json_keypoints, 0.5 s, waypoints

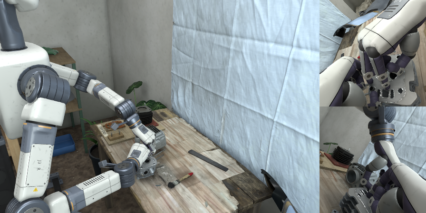R 400 -187 84, 52 45 -72, 63 36 68, 0, tips 21 44 80, 17 49 125, 6 44 74, -10 40 66, -22 39 60. L 437 -183 74, 6 3 -100, -33 94 1, 7, tips 17 -31 106, 18 -63 108, 6 -44 74, -10 -40 66, -22 -39 60. Base. Camera -128 -972 764, 57 70 -42, 77 -64 0
{"right": {"points": [337.4, -241.1, 171.1, 393.9, -191.0, 77.3, 406.5, -183.7, 90.9], "thumb": [21.1, 44.4, 80.3], "index": [17.3, 48.5, 124.7], "middle": [5.9, 43.9, 73.9], "ring": [-10.1, 40.4, 66.0], "little": [-22.3, 38.6, 59.6]}, "left": {"points": [429.6, -186.9, 194.0, 432.1, -170.3, 74.4, 441.1, -195.9, 74.1], "thumb": [17.5, -31.0, 106.0], "index": [17.9, -62.7, 107.6], "middle": [6.3, -43.5, 74.0], "ring": [-9.7, -40.0, 65.9], "little": [-21.6, -39.0, 59.9]}, "base": [0.0, 0.0, 0.000]}

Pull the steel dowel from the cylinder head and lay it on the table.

{"right": {"points": [339.6, -239.4, 164.7, 395.2, -189.7, 70.2, 408.0, -182.3, 83.7], "thumb": [21.3, 44.9, 80.8], "index": [17.2, 45.9, 123.7], "middle": [5.9, 43.8, 74.5], "ring": [-10.1, 40.4, 65.9], "little": [-22.3, 38.6, 59.5]}, "left": {"points": [431.0, -187.4, 196.0, 434.5, -174.0, 76.4, 441.3, -193.3, 76.2], "thumb": [17.5, -35.5, 106.1], "index": [19.2, -54.1, 107.7], "middle": [6.2, -43.7, 74.0], "ring": [-9.7, -40.0, 66.0], "little": [-21.4, -39.0, 59.9]}, "base": [0.0, 0.1, 0.000]}
